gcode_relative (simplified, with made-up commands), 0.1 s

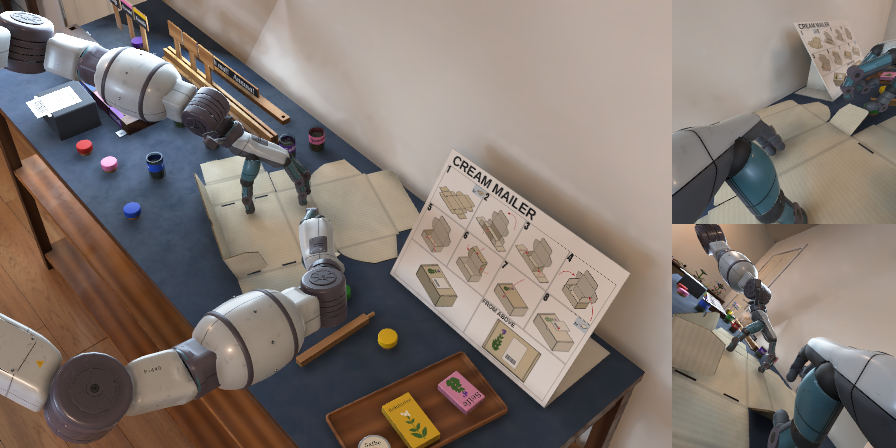R 868 -123 68, 29 53 -79, 18 78 59, 31, tips 24 22 136, 24 94 138, 8 54 93. L 833 84 25, -1 -37 -93, -99 16 -5, 98, tips 24 0 153, 30 -118 155, 7 -119 154. Base. Camera 502 -1241 1324, 24 66 -71, 94 -34 0

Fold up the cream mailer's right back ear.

T1 G91 G1 X1.2 Y7.9 Z4.1 A0.0 B0.6 C1.6 S31.1
T1 M100 (thumb) 0.3 -0.9 1.4
T2 G91 G1 X0.0 Y0.0 Z0.0 A0.0 B0.0 C0.0 S98.9
